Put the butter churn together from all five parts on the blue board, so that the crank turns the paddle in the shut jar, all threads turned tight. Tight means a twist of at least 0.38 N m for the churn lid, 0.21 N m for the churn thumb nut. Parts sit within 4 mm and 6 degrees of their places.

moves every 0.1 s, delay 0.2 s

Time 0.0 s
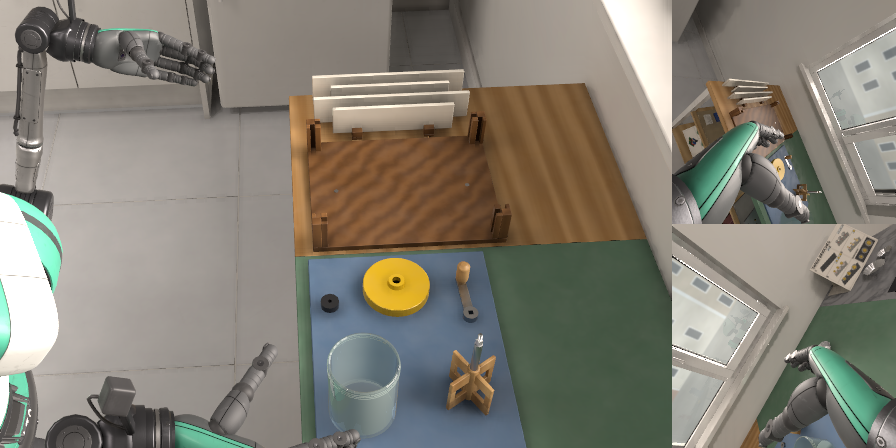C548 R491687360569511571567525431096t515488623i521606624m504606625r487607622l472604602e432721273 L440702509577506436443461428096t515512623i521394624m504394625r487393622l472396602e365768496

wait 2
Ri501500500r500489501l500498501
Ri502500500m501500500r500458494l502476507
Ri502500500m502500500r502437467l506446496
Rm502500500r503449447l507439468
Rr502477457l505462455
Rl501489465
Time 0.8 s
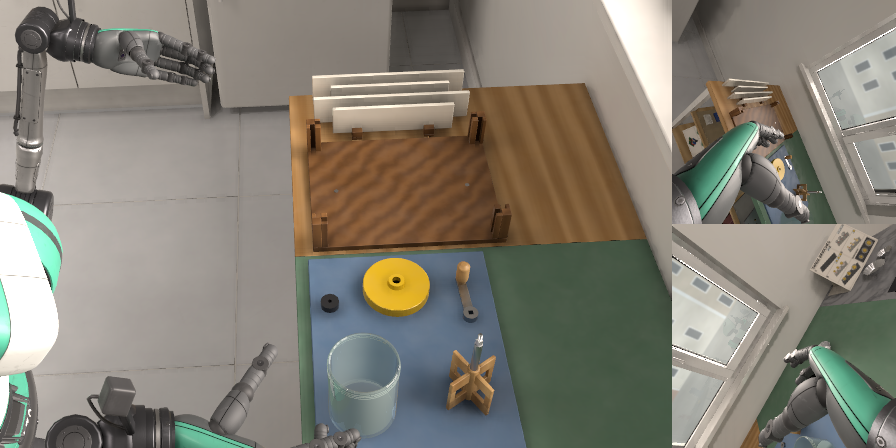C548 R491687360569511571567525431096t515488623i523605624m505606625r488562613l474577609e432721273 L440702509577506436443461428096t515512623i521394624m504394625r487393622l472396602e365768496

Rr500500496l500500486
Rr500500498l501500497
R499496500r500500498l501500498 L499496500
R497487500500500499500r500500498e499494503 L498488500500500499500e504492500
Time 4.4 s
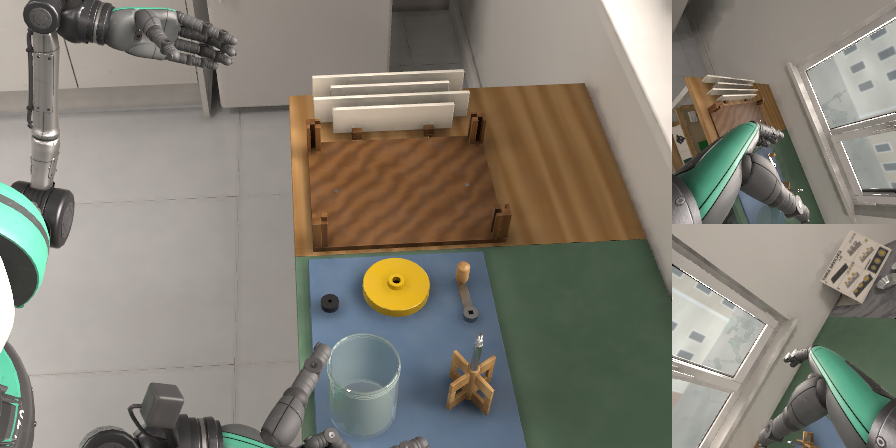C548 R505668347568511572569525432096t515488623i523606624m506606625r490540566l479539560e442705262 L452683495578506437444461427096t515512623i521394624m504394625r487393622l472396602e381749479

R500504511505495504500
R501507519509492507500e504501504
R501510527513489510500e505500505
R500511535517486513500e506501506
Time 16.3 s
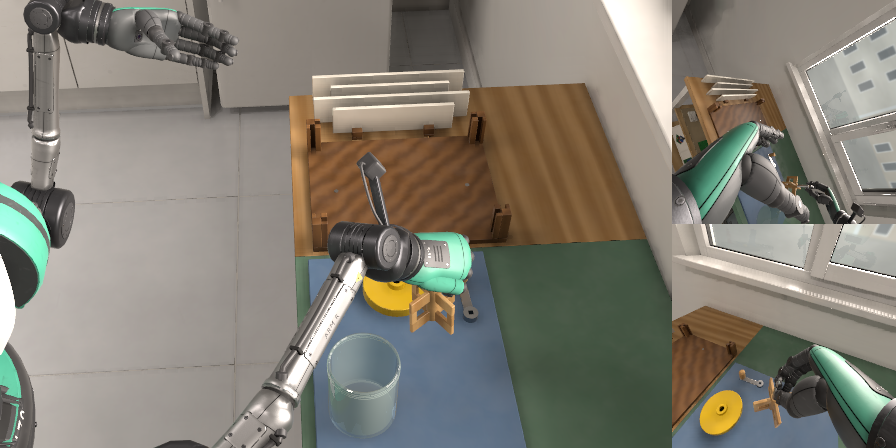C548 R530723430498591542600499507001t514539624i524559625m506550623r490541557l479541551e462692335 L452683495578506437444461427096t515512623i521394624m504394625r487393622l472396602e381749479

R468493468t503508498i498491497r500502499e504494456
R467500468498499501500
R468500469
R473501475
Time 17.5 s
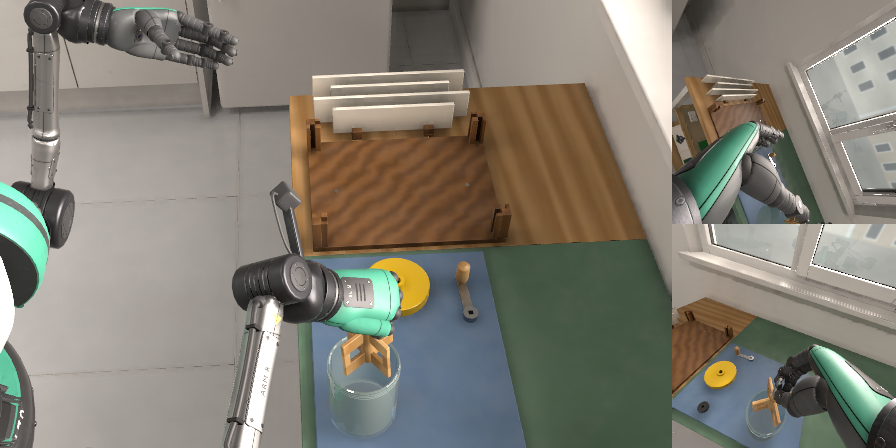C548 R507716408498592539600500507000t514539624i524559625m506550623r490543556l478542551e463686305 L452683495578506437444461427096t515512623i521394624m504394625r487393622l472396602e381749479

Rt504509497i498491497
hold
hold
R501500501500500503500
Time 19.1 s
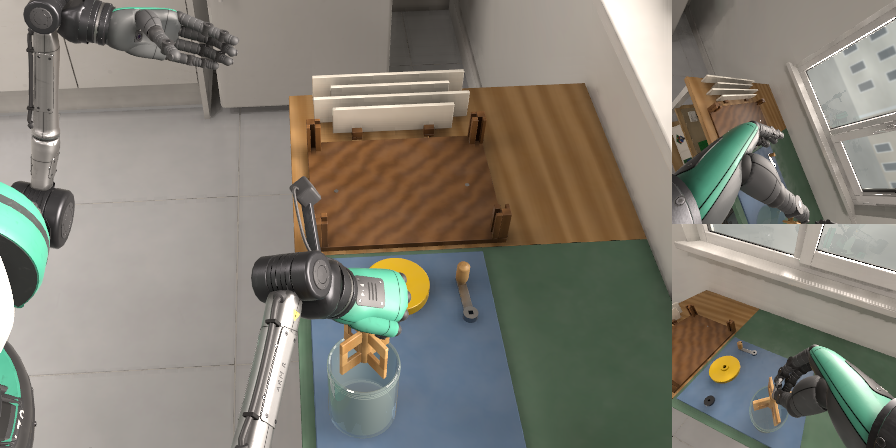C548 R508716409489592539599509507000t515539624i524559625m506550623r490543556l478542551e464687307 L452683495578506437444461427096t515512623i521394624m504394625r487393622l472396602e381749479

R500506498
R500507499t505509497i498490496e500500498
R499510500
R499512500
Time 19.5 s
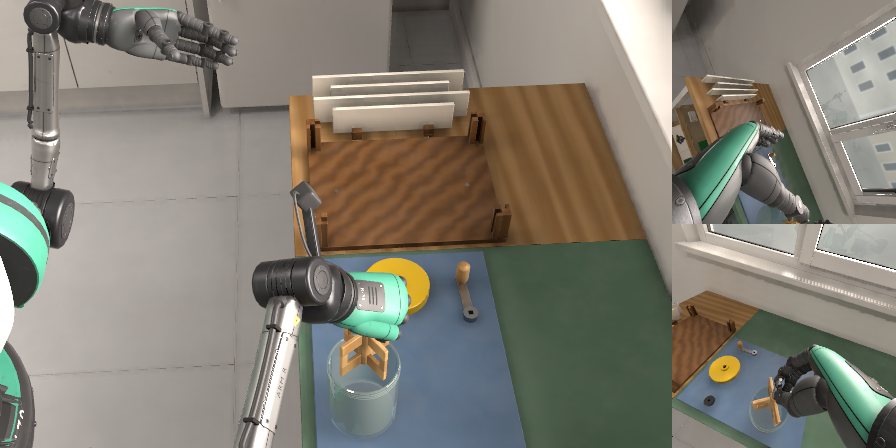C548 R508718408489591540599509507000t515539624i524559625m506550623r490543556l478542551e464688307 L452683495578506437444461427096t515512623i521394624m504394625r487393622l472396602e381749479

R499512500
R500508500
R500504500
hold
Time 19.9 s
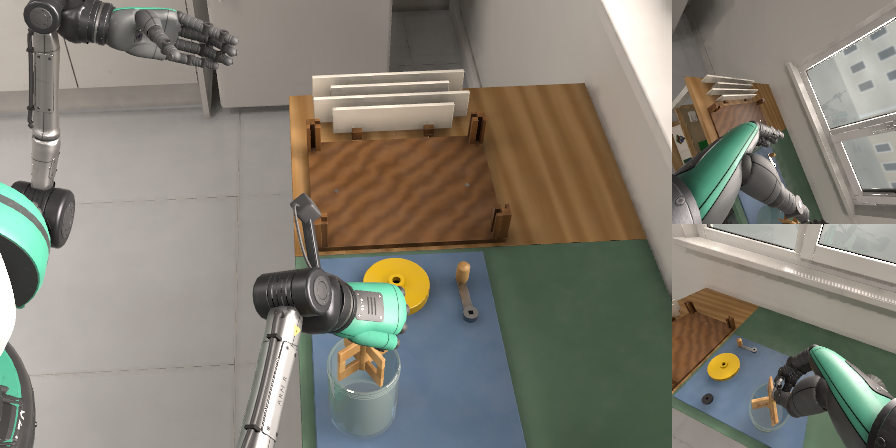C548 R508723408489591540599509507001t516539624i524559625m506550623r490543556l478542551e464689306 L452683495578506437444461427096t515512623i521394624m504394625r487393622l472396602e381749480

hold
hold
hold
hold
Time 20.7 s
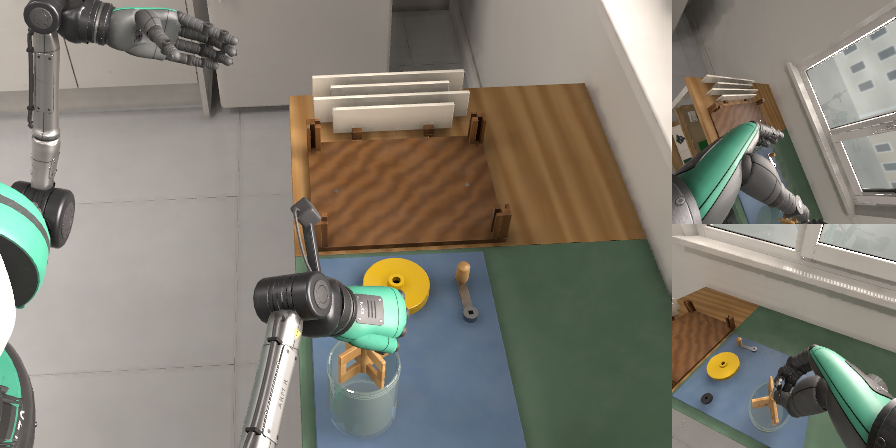C548 R508724408489591540599509507001t516539624i524559625m506550623r490543556l478542551e464690306 L452683495578506437444461427096t515512623i521394624m504394625r487393622l472396602e381749480

R500532500e501513498
R499532500e500512497
R499528500e500511498
R500521500e500509499
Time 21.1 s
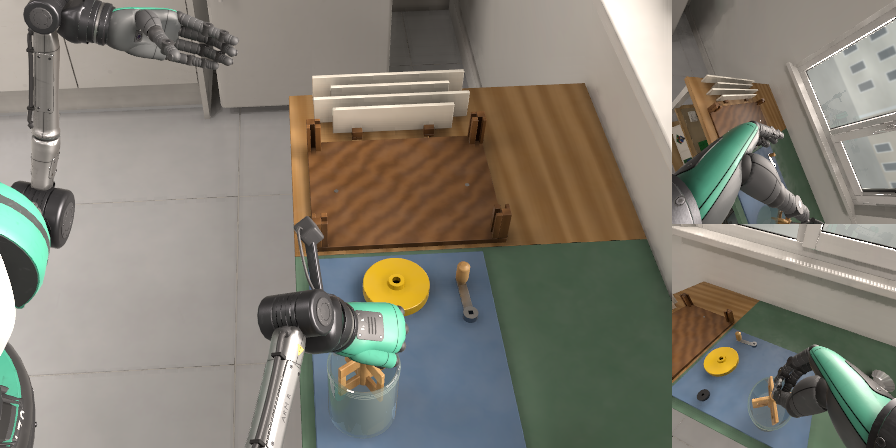C548 R508734408489591539599509507001t516539624i524559625m506550623r490543556l478542551e464695305 L452683495578506437444461427096t515512623i521394624m504394625r487393622l472396602e381749480

R500519499
R500515500
R500514500
R499513500
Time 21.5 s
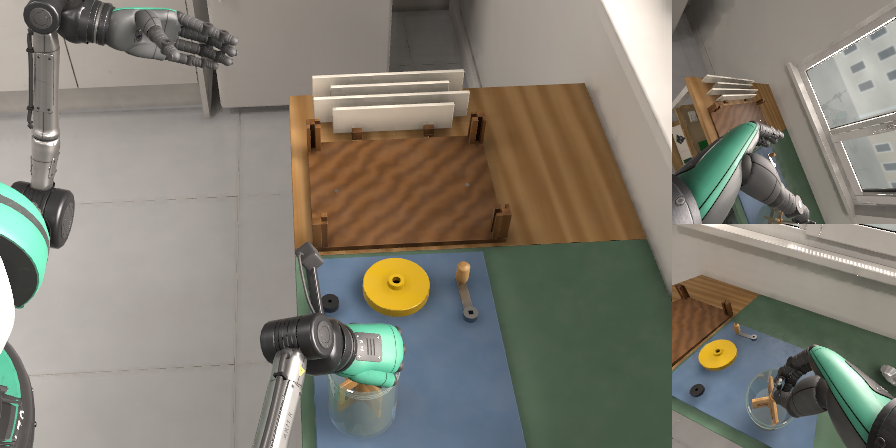C548 R508744408489591539599509507001t516539624i524559625m506550623r490543556l478542551e464699305 L452683495578506437444461427096t515512623i521394624m504394625r487393622l472396602e381749479

R499512500
R500507500
hold
hold
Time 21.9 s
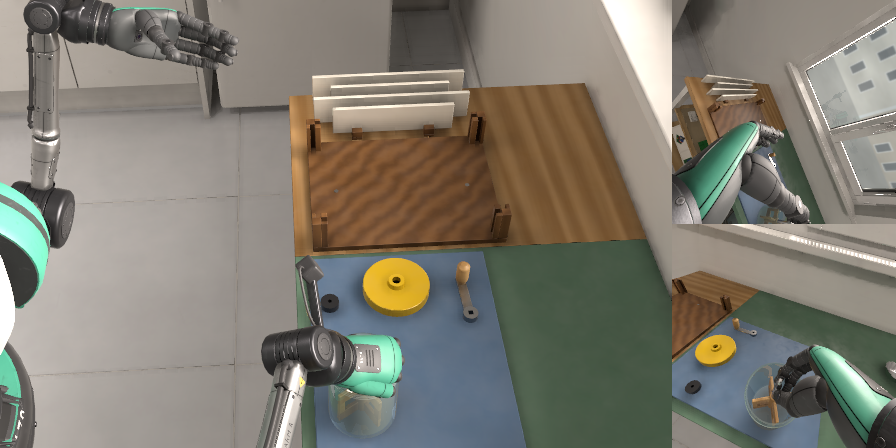C548 R508750408489591539599509507001t516539624i524559625m506550623r490543556l478542551e464702305 L452683495578506437444461427096t515512623i521394624m504394625r487393622l472396602e381749479

hold
Rt502505499i499495499
R500500500500499501500t501500500i500499500
Rt500499500i500501500m500501500
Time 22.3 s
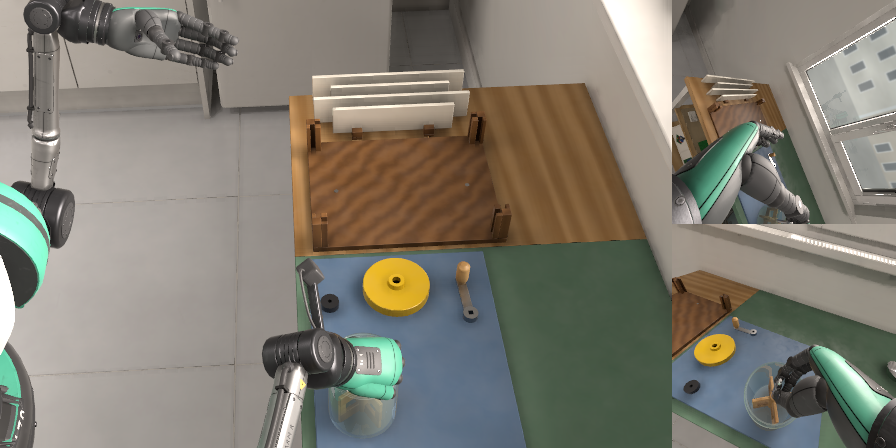C548 R508750408489591539599509507001t516539624i524559625m506550623r490543556l478542551e464702305 L452683495578506437444461427096t515512623i521394624m504394625r487393622l472396602e381749479

R500498499500500500500t500498499i500502499m500502500
R501490495m500503500
R502481490501501499500t500498500i500503500m500504500
R501477484506503498500t500491500i500508500m500513501r500498504l500499503e496492478
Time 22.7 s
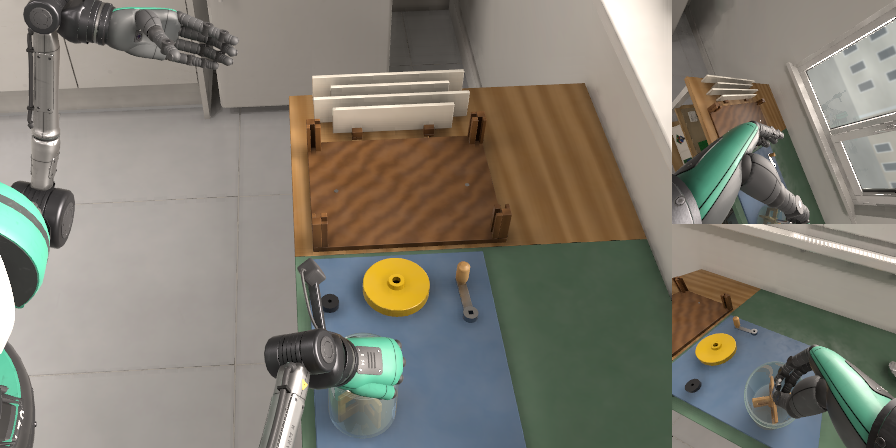C548 R508750408488591539599510508004t515537624i524561625m506550623r490543556l478542551e464702305 L452683495578506437444461427096t515512623i521394624m504394625r487393622l472396602e381749479

R499480479511506497500t500486501i500513501m500518502
R497497478516509495500t500482500i500517500m500520502r500498507l501498506
R493515481521511494500t500486500m500516501r500500504
R491525484523511494500i499505500r500500504l500500503
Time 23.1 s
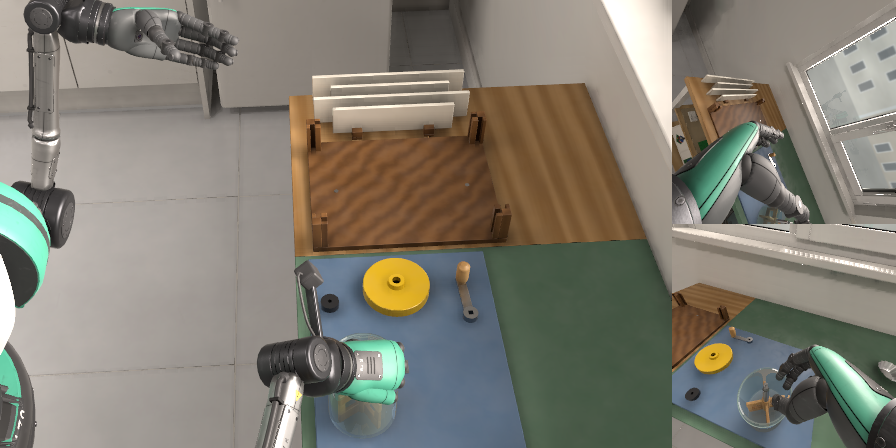C548 R509743404491589544600507505016t515532624i524566625m506559624r490542558l478541552e463700297 L452683495578506437444461427096t515512623i521394624m504394625r487393622l472396602e381749479

R491526486524510495500i499500500r500500502l500500502
R492526487525509495500r500500502l500500502
R492527486525509496500i500499500e471548478
R492526486525509496500r500499501e467548483
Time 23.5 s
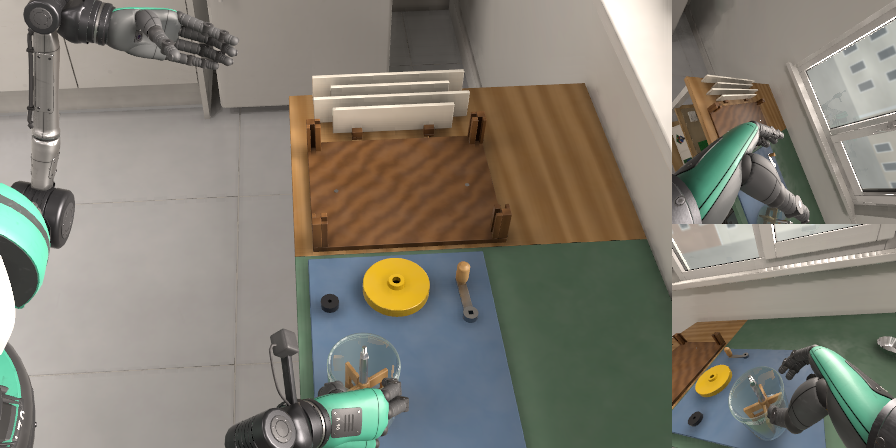C548 R506749397509570571599499489049t515515624i524580625m506578625r490541564l478540558e456714283 L452683495578506437444461427096t515512623i521394624m504394625r487393622l472396602e381749479

R492525487525508496500r500499501e462553489
R494522489521507497500e461551495
R496518492515505498500e465542500
R498509496509503499500e478525502
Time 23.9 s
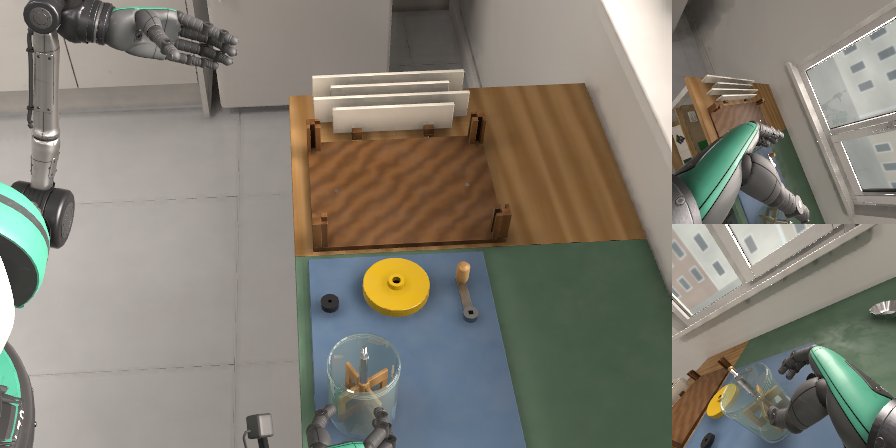C548 R504759392522541589597498477049t515515624i524579625m506579625r490540565l478540559e443734275 L452683495578506437444461427096t515512623i521394624m504394625r487393622l472396602e381749479

hold
hold
R501500500
hold
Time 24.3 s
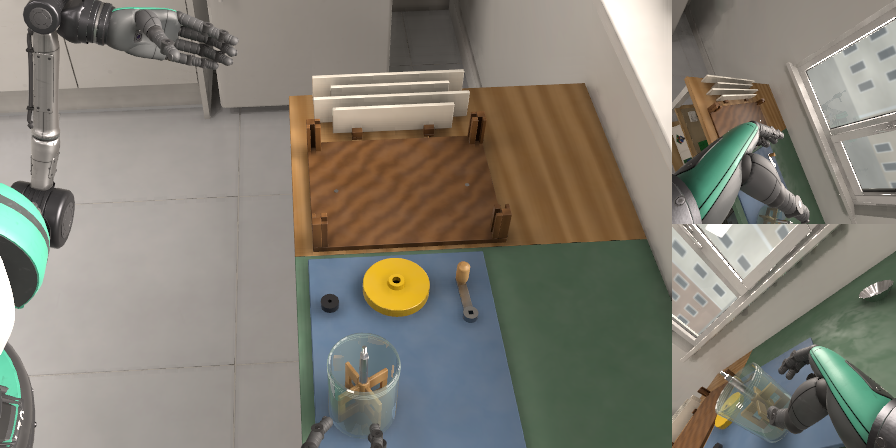C548 R502763390526528592596500473049t515515624i524579625m506579625r490540566l478540559e434745275 L452683495578506437444461427096t515512623i521394624m504394625r487393622l472396602e381749480

hold
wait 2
L502500499501501500500
L506500497502503500500
L511500494503505499500
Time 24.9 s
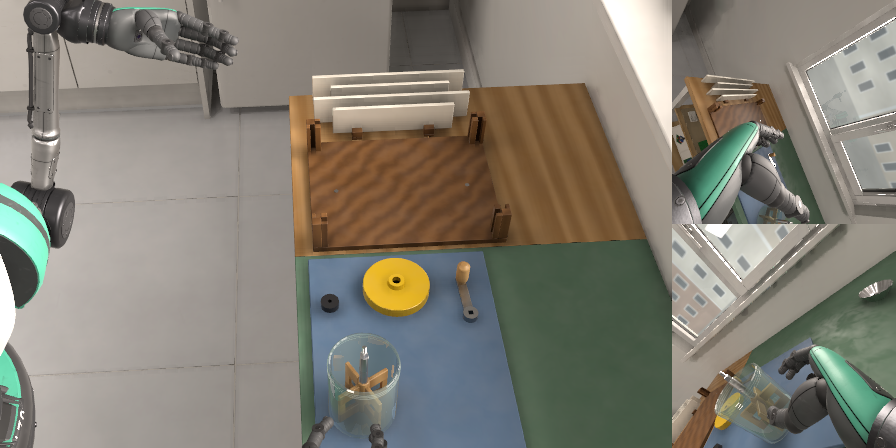C548 R503763390526528592596500472049t515515624i524579625m506579625r490540566l478540559e434745275 L452683495578506437444461427096t515512623i521394624m504394625r487393622l472396602e381749480

L515501491504507499500e509499501
L519501489506509499500e513499501
L523501486507511498500e514497502
L526502483508513498500e514497502
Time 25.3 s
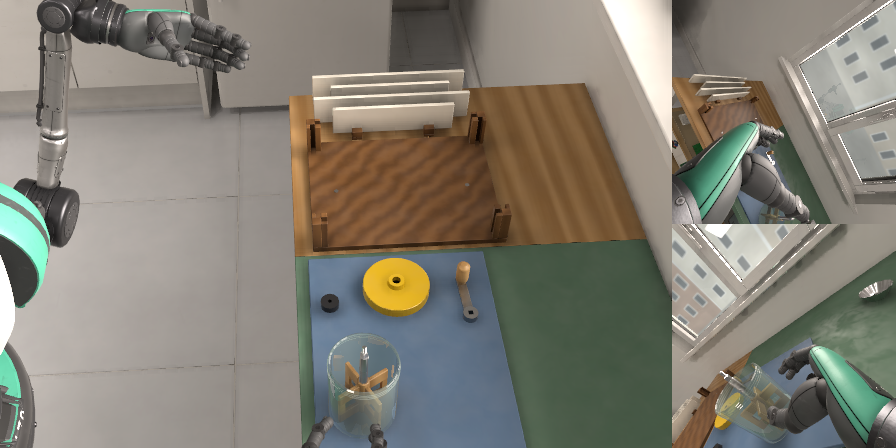C548 R503763390526528592596500472049t515515624i524579625m506579625r490540566l478540559e434745275 L457683492572509431438465430096t515512623i521394624m504394625r487393622l472396602e383749480

L529503479510514497500e516496503
L532503476511515497500e517495503
L535505473512516496500e519494503
L536506470513517495500e520492503
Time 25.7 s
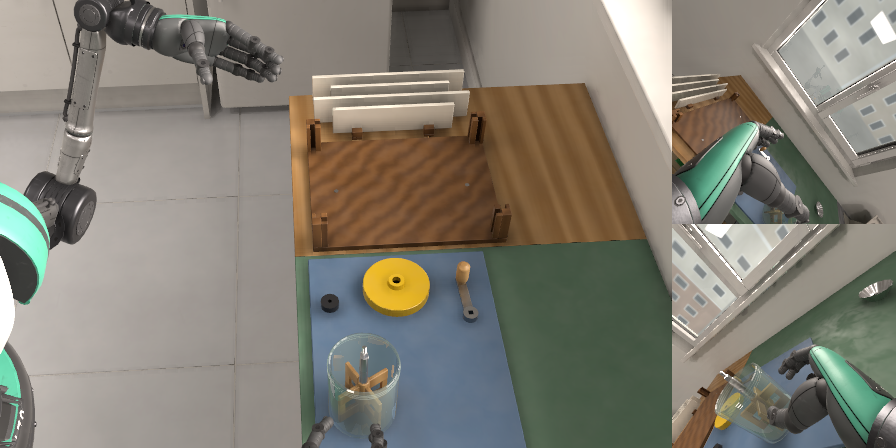C548 R503763390526528592596500472049t515515624i524579625m506579625r490540566l478540559e434745275 L468685484558516420424476439096t515512623i521394624m504394625r487393622l472396602e389747481

L536508467514518495500e520492503
L537509465515518494500e521490503
L537512463516518494500e521489502
L536515461516518494500e521488502
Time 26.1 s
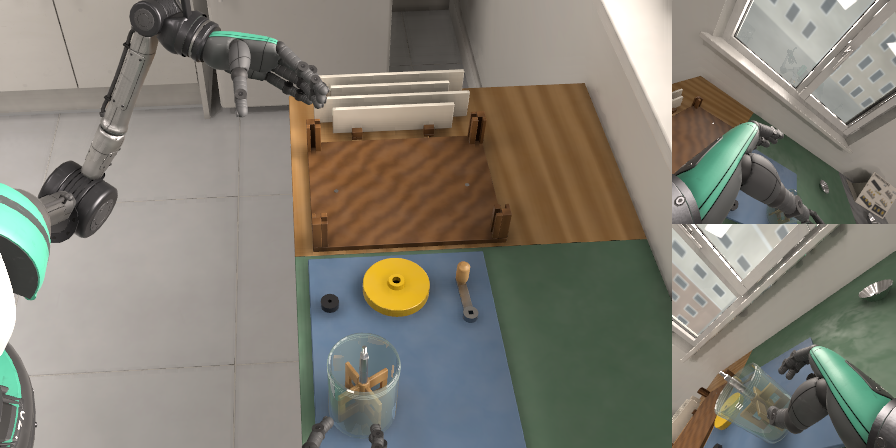C548 R503763390526528592596500472049t515515624i524579625m506579625r490540566l478540559e434745275 L482688471538530412410491458096t515512623i521394624m504394625r487393622l472396602e397744483

L535517461517518493500e520487502
L533521461517518492500e519486502
L532525463517518492500e518485501
L530529466518516493500e517485502
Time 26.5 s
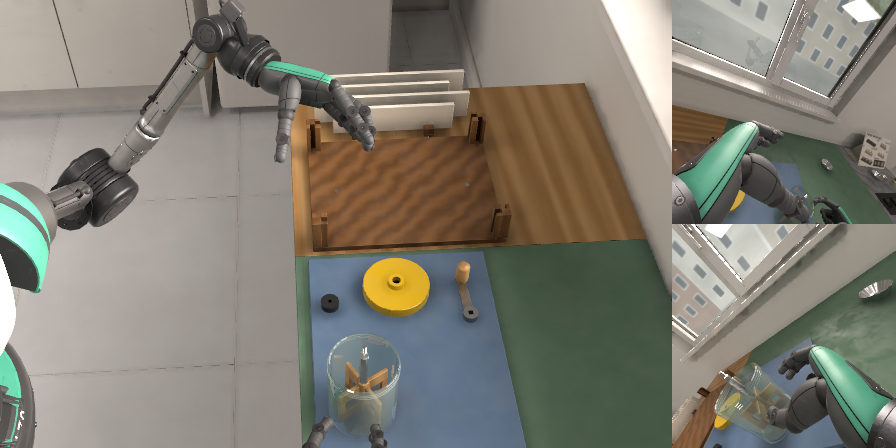C548 R503763390526528592596500472049t515515624i524579625m506579625r490540566l478540559e434745275 L496696455517548414402506484096t515512623i521394624m504394625r487393622l472396602e406739484

L527532469518515493500e515484502
L525535474518515493500e513485502
L523537480518514492500e512483502
L520540485518513493500e510484503
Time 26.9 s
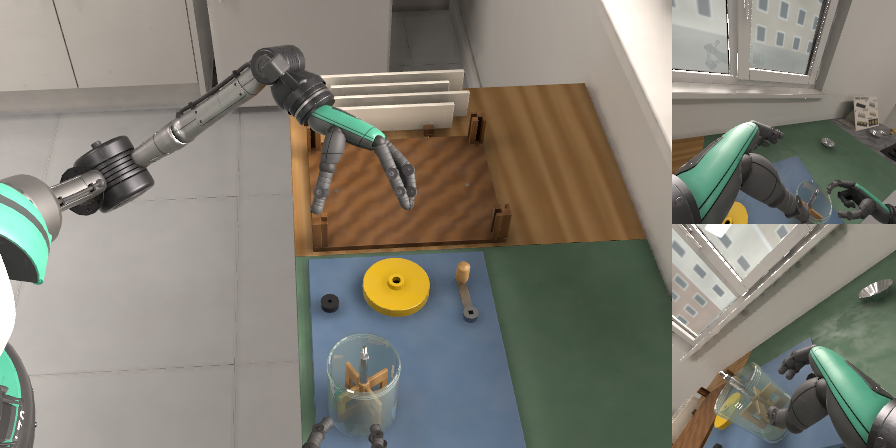C548 R503763390526528592596500472049t515515624i524579625m506579625r490540566l478540559e434745275 L507709442503568427402516511096t515512623i521394624m504394625r487393622l472396602e413732485

L518541491518512493500e508484503
L516541497518511494500e507484503
L514540503518510494500e505485503
L511540509517509494500e504486503
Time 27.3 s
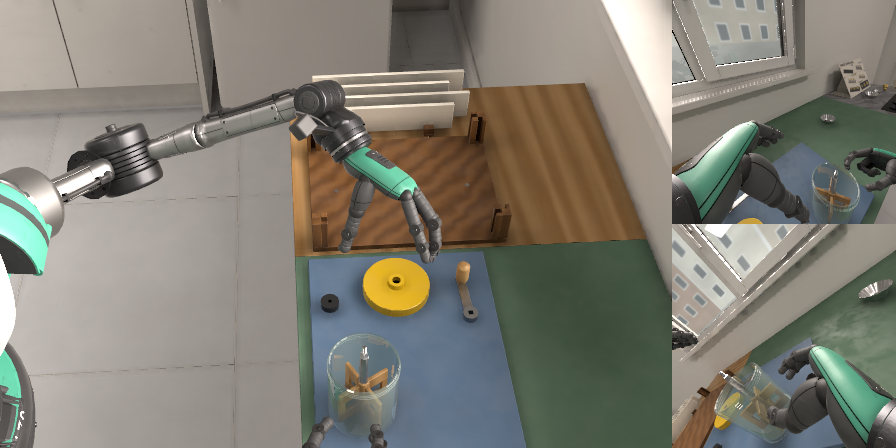C548 R503763390526528592596500472049t515515624i524579625m506579625r490540566l478540559e434745275 L515726438497584446408519535096t515512623i521394624m504394625r487393622l472396602e418726485

L509538513516508495500e502487503
L507535517515508495500e502487503
L505533520515507496500e501488503
L504530521514506497500e501489502
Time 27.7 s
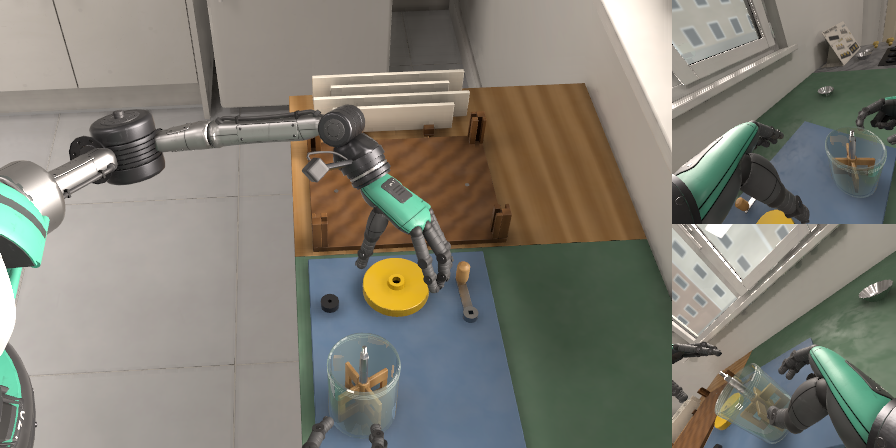C548 R503763390526528592596500472049t515515624i524579625m506579625r490540566l478540559e434745275 L519743443498595468415515551096t515512623i521394624m504394625r487393622l472396602e420720486

L503526521512505497500e500490502
L501522521511505497500e500492502
L500519520510504498500e499493502
L500515518508503499500e500494502
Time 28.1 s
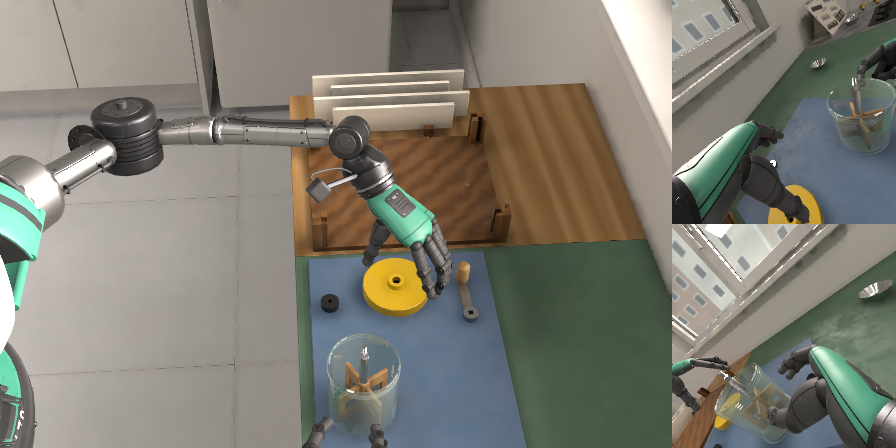C548 R503763390526528592596500472049t515515624i524579625m506579625r490540566l478540559e434745275 L521755453500599486421508560096t515512623i521394624m504394625r487393622l472396602e421715487

L500511515506503499500e500495501
L499508511505502499500e499497501
L499504507503501499500e499498501
L499503503
